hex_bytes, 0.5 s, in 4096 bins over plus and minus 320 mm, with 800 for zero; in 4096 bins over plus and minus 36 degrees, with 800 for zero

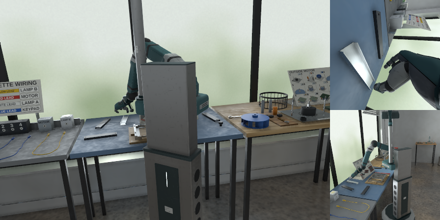R -343 501 1771, 5 69 72, -100 0 8, 38, tips 15 11 124, 15 83 126, 6 44 74. Base. Camera 573, -2 27 96, 100 6 0

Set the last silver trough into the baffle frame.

8327EA83980980180999A800800800800800800800800800800800800
